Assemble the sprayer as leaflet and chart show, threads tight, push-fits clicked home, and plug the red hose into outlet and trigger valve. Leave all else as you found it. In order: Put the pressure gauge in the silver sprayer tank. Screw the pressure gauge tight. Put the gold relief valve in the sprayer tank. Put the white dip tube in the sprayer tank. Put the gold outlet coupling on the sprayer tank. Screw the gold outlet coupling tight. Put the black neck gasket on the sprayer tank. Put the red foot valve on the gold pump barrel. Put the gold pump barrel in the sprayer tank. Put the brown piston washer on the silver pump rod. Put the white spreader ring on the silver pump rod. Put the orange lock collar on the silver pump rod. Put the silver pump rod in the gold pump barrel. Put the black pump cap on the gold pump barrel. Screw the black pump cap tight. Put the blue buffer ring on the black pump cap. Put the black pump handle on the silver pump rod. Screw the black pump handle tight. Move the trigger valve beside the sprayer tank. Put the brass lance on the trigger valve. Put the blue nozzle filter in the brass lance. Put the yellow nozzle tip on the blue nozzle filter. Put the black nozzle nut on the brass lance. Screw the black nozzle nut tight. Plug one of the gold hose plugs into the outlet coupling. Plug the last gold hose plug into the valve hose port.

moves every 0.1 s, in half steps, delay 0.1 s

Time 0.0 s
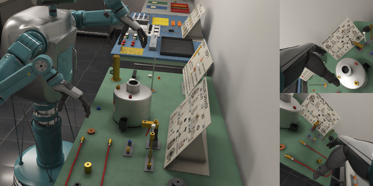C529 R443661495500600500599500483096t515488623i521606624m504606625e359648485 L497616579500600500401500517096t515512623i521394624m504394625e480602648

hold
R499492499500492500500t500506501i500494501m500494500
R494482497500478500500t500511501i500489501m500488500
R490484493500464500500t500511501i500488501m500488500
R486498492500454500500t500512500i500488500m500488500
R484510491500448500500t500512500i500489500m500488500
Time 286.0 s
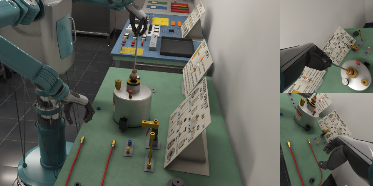C529 R452657476500600500591500542040t515519624i523574625m506574625e373570473 L503604583500600500410500543000t515458624i524452625m506445626e474584661

L500506497
L500506497
L499506499
L499504499
L500504500
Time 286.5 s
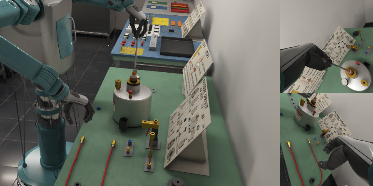C529 R452657476500600500591500542040t515519624i523574625m506574625e373570473 L503605582500600500410500543000t515458624i524452625m506445626e474585661

L500502500
hold
hold
L500502500
L500506500
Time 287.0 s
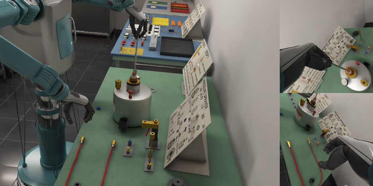C529 R452657476500600500591500542040t515519624i523574625m506574625e373570473 L503606582500600500410500543000t515458624i524452625m506445626e474585661

L500508500
L500508500
hold
hold
hold
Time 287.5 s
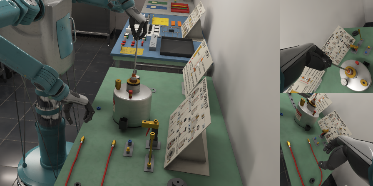C529 R452657476500600500591500542040t515519624i523574625m506574625e373570473 L503608582500600500410500543000t515458624i524452625m506445626e473586661

L500508500
L499520499
L497534494
L494546492
L493556490
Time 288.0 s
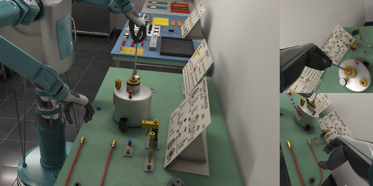C529 R452657476500600500591500542040t515519624i523574625m506574625e373570473 L502613581500600500410500543000t515458624i524452625m506445626e473589661

L494564492
L497570494
L499572499
L500572500
L500572500e490530507
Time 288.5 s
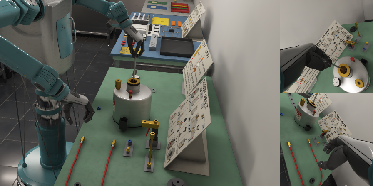C529 R452657476500600500591500542040t515519624i523574625m506574625e373570473 L501631580500600500410500543000t515458624i524452625m506445626e471599662

L500568500
L500560500
L499542499
L500526500
L500512500
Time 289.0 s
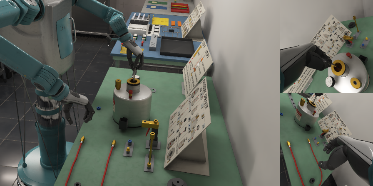C529 R452657476500600500591500542040t515519624i523574625m506574625e373570473 L501647580500600500410500543000t515458624i524452625m506445626e468606663

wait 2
L499500501
Lt500500499i500497500m500500499
L500500500t500509500i502489501m500493500
Lt500515501i502483501m500488500
Lt500515501i500483501m500489500
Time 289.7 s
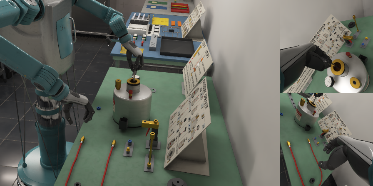C529 R452657476500600500591500542040t515519624i523574625m506574625e373570473 L501648580500600500410500543000t515459623i524450625m506443625e467607663

Li499486499m500492499
Li498490499m500496499
Lt500501500i499492499
L500498500i499495500
L500484500m501502500
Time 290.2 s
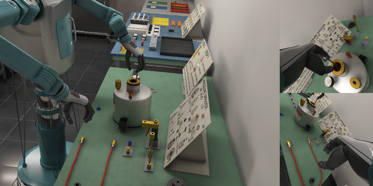C529 R452657476500600500591500542040t515519624i523574625m506574625e373570473 L501648580500600500410500543029t515474624i524430624m506429625e468607663

L500468500i499499501m501503500
L500462500i499501501m501503500
L500464500i499503501m501503500
L499476499i499504500
Li500505500
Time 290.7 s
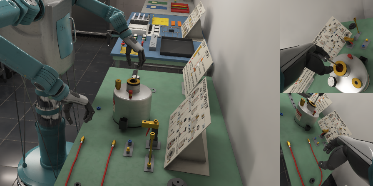C529 R452657476500600500591500542040t515519624i523574625m506574625e373570473 L501641580500600500410500543029t515474625i524428626m506432625e469604663

hold
Li500504500
Li499504499
hold
Li499503499
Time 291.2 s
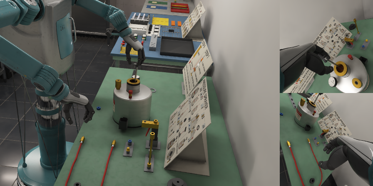C529 R452657476500600500591500542040t515519624i523574625m506574625e373570473 L501640580500600500410500543026t515474625i524432626m507434625e469604663

hold
L499502501m500498501
L493512504
L487522505
L486524506
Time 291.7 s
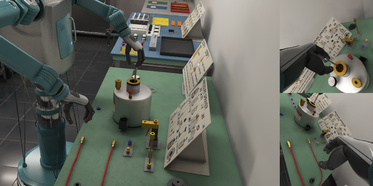C529 R452657476500600500591500542040t515519624i523574625m506574625e373570473 L500641580500600500410500543026t515474625i524433625m506433626e469605663

L489524506i500499501
L494520503
L497516500i501499500m500500499
hold
hold
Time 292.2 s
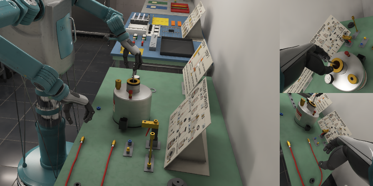C529 R452657476500600500591500542040t515519624i523574625m506574625e373570473 L498647581500600500410500543026t515474625i524433626m507432626e467608664

hold
Li498498500
Li497486501
Li497482501
Li498483501
Li499485499
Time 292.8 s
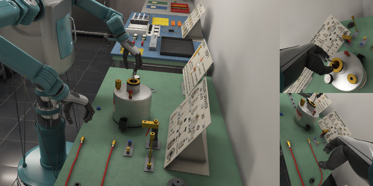C529 R452657476500600500591500542040t515519624i523574625m506574625e373570473 L498647581500600500410500543032t515474625i522421626m507432625e467608664

hold
hold
hold
hold
Lt500513500i502513500m500488500
Lt500517500i503509500m500484500
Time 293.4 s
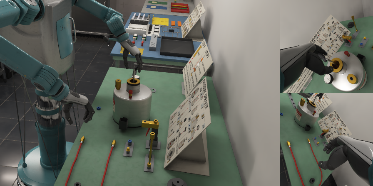C529 R452657476500600500591500542040t515519624i523574625m506574625e373570473 L498647581500600500410500543039t515474625i521407625m507432625e467608664

Lm500486500
hold
hold
hold
L501492501e506488500
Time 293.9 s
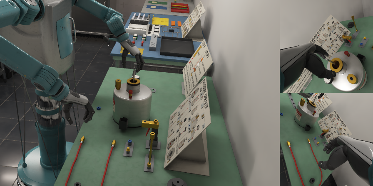C529 R452657476500600500591500542040t515519624i523574625m506574625e373570473 L498647581500600500410500543059t515490625i524416625m507416625e467608664

L503474500
L503462500
L503458500
L503466500
L501484499
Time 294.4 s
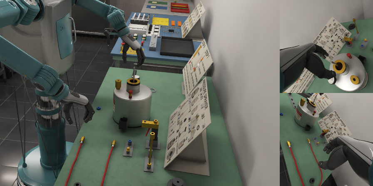C529 R452657476500600500591500542040t515519624i523574625m506574625e373570473 L499639581500600500410500543059t515490625i524416625m507416625e469604664

hold
hold
R500464500 L495486531t500496500i500503500m500503500
R500428500 L489476564500502500500t500494500i500508500m500505500
R499410501 L484482590500504500500t500494500i500505500
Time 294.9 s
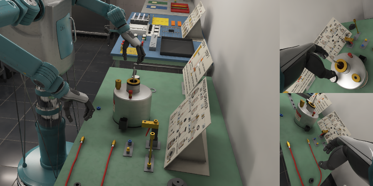C529 R452652475500600500591500542040t515519624i523574625m506574625e372569473 L498636585500600500410500543056t515489625i524417625m507417625e469603666

R499418501 L481498602501504501500t500495500i500505500m500505500e486500602
R500450500 L479506607501504501500t500496500i500504500m500505500e477500610
R501482499 L479508607501504501500t500496500e467498611
L482506607501506501500t500493499i500504500m500503500
R500500500 L486504605t500499500i500501500
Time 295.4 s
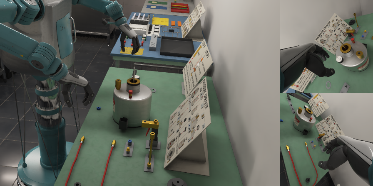C529 R452638476500600500591500542040t515519624i523574625m506574625e366563475 L493636612500600500412501547042t515482625i524425625m507425625e464603693

L503506602500504500500t500494499i500504499m500504499
L519506600500504500500t500502500i500499500m500500501
L523506604501504501500i500499500m500499500
L516506611500504503500
L505504617499504501500
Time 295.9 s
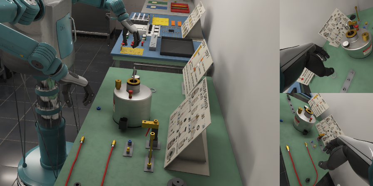C529 R452639476500600500591500542040t515519624i523574625m506574625e366563475 L495637640500600500414500551039t515480624i524426625m507426625e449598718

L495504622500504500500
L483506624500504500500
L474506624501504501500
L463504619501504501500
L453504612500504500500
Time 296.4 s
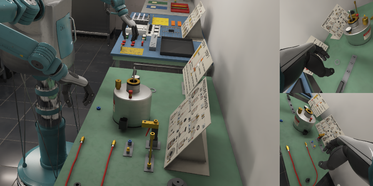C529 R452639476500600500591500542040t515519624i523574625m506574625e366563475 L491638673500600500416500554040t515480624i524426625m507425625e423585737

L445506602500504500500
L444506595500504500500e411434507
L449506592501504501500e424448500
L460504586500504500500e435462496
L476502555e466480495
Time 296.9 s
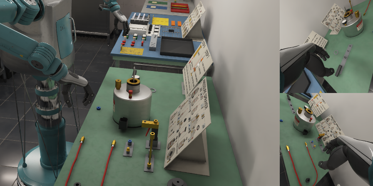C529 R451639476500600500591500542040t515519624i523574625m506574625e366563475 L477639699500600500418500557040t515481624i524426625m507425625e398567742

hold
L499502501501502501500
hold
hold
hold
hold
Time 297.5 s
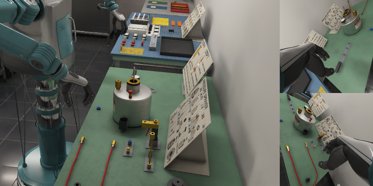C529 R451638476500600500591500542040t515519624i523574625m506574625e366563475 L474640704500600500419500558040t515481624i524426625m507425625e394564741

hold
R500502500
hold
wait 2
B500496500
B500485500
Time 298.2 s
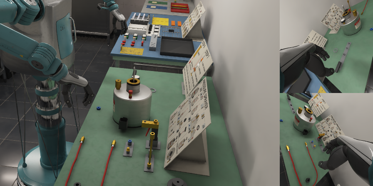C529 R451639476500600500591500542040t515519624i523574625m506574625e366563475 L475640704500600500419500558040t515481624i524426625m507425625e394564741

L500498497 B500470500
R500504492 B500456500
B500448500
B500446501
B500450501
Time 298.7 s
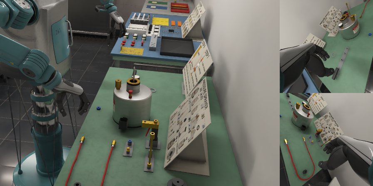C529 R450639457500600500591500542040t515519624i523574625m506574625e365563457 L473640686500600500419500558040t515481624i524426625m507425625e392564723

B500459500
B500472500
B500487500
hold
hold
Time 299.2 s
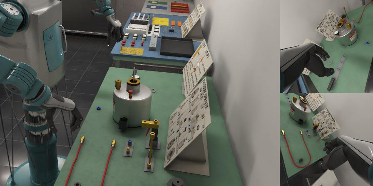C529 R448639437500600501591500542040t515519624i523574625m506574625e363564437 L471639666500600500419500558040t515481624i524426625m507425625e390564703

hold
hold
hold
hold
hold
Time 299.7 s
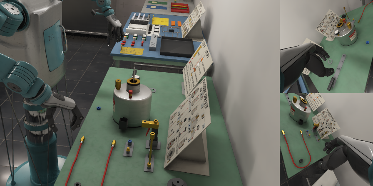C529 R448639438500600500591500542040t515519624i523574625m506574625e363563438 L471640667500600500419500558040t515481624i524426625m507425625e390564704

R500502500 L500502500
R500508500e500506500 L500508500e503504500
R500518500e501516501 L500516500e504508498
R501526501e501524501 L500526500e506516497
R500534500e504532501 L501536499e506524497
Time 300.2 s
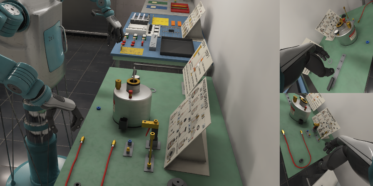C529 R448641438500600500591500542040t515519624i523574625m506574625e363565438 L471642667500600500419500558040t515481624i524426625m507425625e390565704

R500542500e504536501 L500542500e506530497
R500552500e507540501 L500550500e508532497
R501552499e507542501 L500552500e510534498
R501544499e504538501 L500544500e507532498
R500534500e503532503 L500534500e506528497
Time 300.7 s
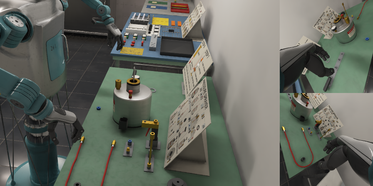C529 R448653439500600500591500542040t515519624i523574625m506574625e364575438 L471654667500600500419500558040t515481624i524426625m507425625e392573703

R499534501e503530503 L500534500e504528496
R500538500e503536503 L500540500e506532497
R500540500500500503500e504536501 L500540500e506532497
R500538500e504534501 L500536500e506530497
R500534500500500500500e503530503 L500534500500500503500e504528496
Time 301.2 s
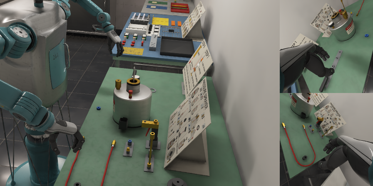C529 R448663439499600500591501542040t515519624i523574625m506574625e365584439 L471664667500600500419500558040t515481624i524426625m507425625e394581702

R500538500e502534504 L500538500e505530494
R500544500e503540503 L500544500500500500500e505534494
R500542500e503538503 L500542500e504534496
R500538500e503534503 L500538500e504532496
R500536500e504534504 L500536500e504532496
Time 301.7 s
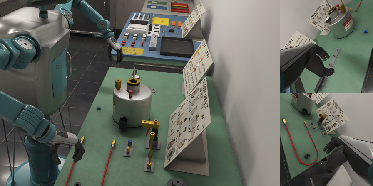C529 R448674438499600500591501542040t515519624i523574625m506574625e366593439 L471675667499600500419499558040t515481624i524426625m507425625e395589701

R500536500e504536504 L500538500e503532494
R500540500e504538504 L500540500e503534494
R500542500e504538504 L500540500e503534494
R500540500e503538506 L500540500e503534494
R500542500e503540506 L500542500e503536494
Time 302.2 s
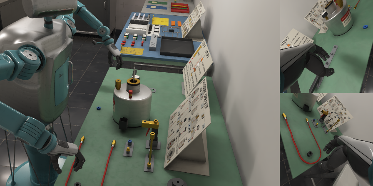C529 R448684438499600500591501542040t515519624i523574625m506574625e367603440 L471685667499600500418500558040t515481624i524426625m507425625e396598700

R500542500e503542506 L500542500e503538494
R500540500e503540506 L500542500e501538493
R500540500e502542507 L500540500e500540494
R500540500e500542506 L500540500e498540493
R499534499e497540509 L500534500e496538493
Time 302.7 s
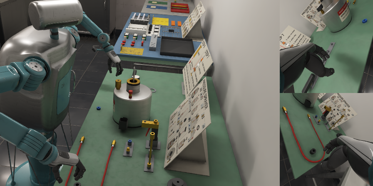C529 R448695439499600500591501542040t515519624i523574625m506574625e367614442 L471696667500600500419500558040t515481624i524426625m507425625e396608698

R499526499e496536510 L500526500e491534489
R500516500e495526509 L500516500e491524492
R499508501 Le494512497
hold
L497502500
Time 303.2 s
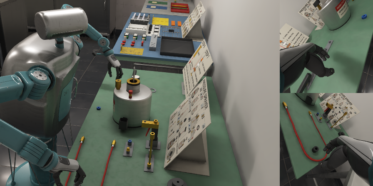C529 R448701438499600500591501542040t515519624i523574625m506574625e367622444 L471702667500600500419500558040t515481624i524426625m507425625e394615696

R503502500500500500500 L500504500500500500500
L500502500
R504500501t500497500i500503500m500503500
R538498506500502500500t500492500i500508500m500508500
R582496512500504500500
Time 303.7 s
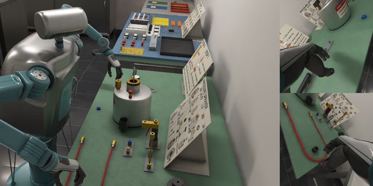C529 R449701439499600500591501542041t515519624i523575625m506575625e367622444 L471702667500600500419500558040t515481624i524426625m507425625e394615696

R607494515500504500500
R611492516500506497500
R608492516500506497500
R608492516499506499500
R608492516500506500500
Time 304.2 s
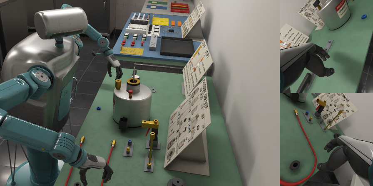C529 R474699443500600500593500538056t515512624i523582625m506582625e386627435 L471702667500600500419500558040t515481624i524426625m507425625e394615696

R608492516500506500500
R608492516499506499500
R609492515499506499500
R609492515499504499500
R608492516499504499500e604544524
